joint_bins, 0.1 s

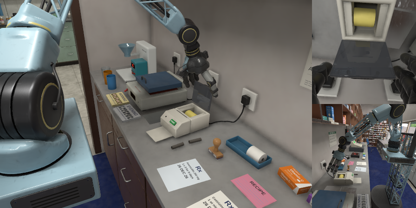R joints -65 48 -49 105 -120 -28 65, 732 338 186, 39 6 -92, -12 99 1, 122, tips 0 -76 177, 30 80 178, 0 69 181, -30 81 179. Torso joints 620. Camera 146 -476 613, 35 81 -46, 92 -40 -1

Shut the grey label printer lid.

125 125 129 134 130 131 126 178 128 128 128 128 128 128 128 128 128 128 128 128 128
